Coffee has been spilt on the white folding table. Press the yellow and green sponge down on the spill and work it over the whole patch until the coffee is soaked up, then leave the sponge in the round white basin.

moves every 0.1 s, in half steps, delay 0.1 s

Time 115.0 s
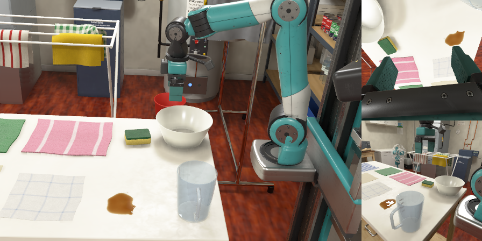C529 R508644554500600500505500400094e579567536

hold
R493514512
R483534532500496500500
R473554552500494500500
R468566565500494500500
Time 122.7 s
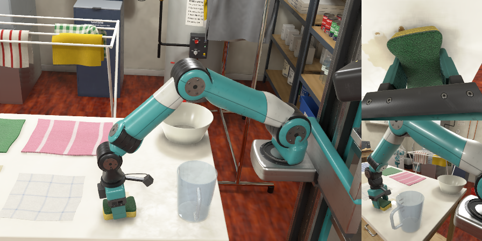C529 R471720503513599504524501403053e517614513

R501504529
R494504543
R489504554
R488504558
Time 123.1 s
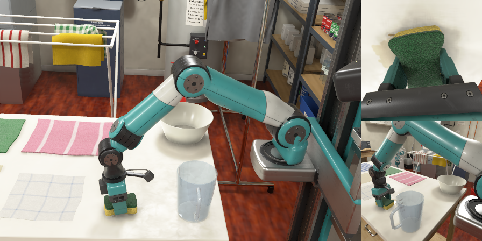C529 R471720509513599503524500403053e517613516

R488504556
R489504549
R495504539
R502504527
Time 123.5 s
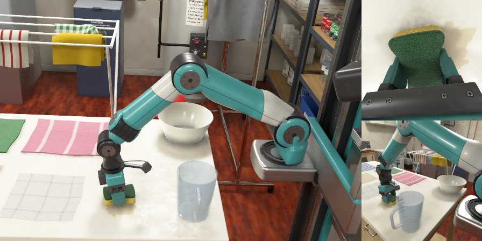C529 R469720520513599503524500403053e515614523

R510504508
R514504493
R517504474
R516504459
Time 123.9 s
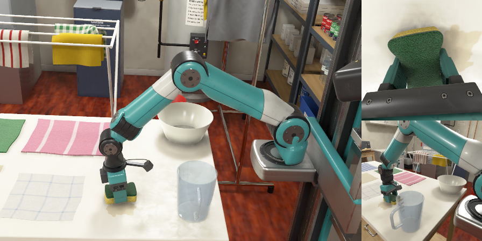C529 R470720520513599503523500403053e516613524

R517504447
R517504442
R516504444
R514504450
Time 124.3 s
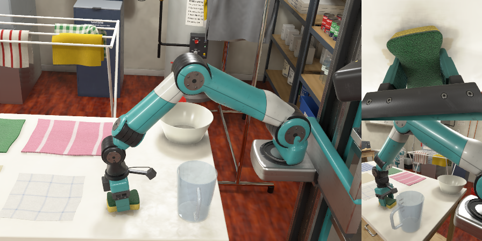C529 R473720510513599504523501403053e517612518

R510502463
R506500474
R504486484
R503470493
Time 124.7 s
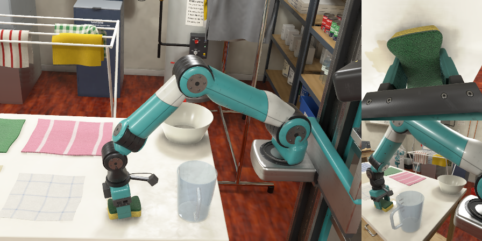C529 R475720503513599504524500403053e518612514

R503474499
hold
hold
R508480523
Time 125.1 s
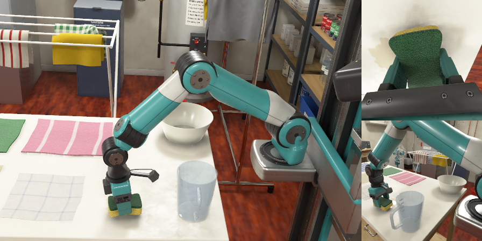C529 R475716503513599503524500403053e520609514

R517460550
R526444571
R528444580
R531446588
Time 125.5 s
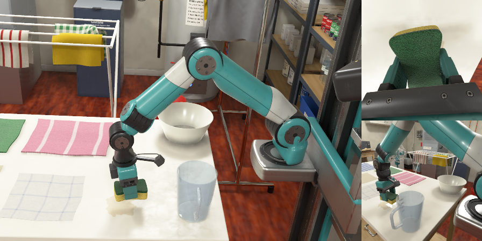C529 R479707514513599503524500403053e524601519

R534450593
R536456594
R535462596
R536468598
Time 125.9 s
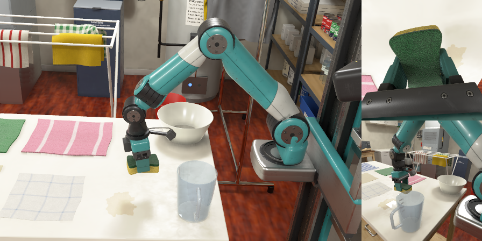C529 R487697534513599503524500403053e532591530

R539472602
R539476602
R536478603
R535484600
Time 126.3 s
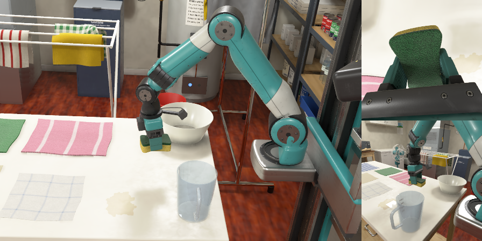C529 R495691556513599503524500403053e540585541

R539488602
R538490604
R536492603
R536496605
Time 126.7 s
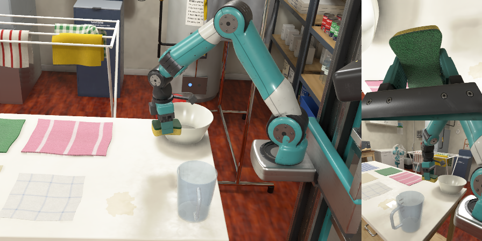C529 R503688578513599503524500403053e545583552

R536500603
R534506602
R534512602
R533520601
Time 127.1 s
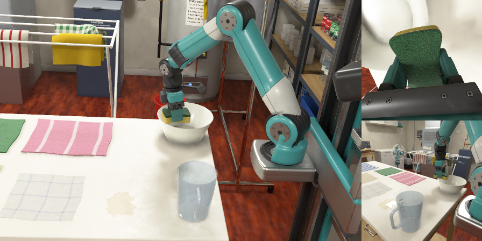C529 R511689601513599503524500403053e548585563

R531526599
R524528581
R516524556
R509516532
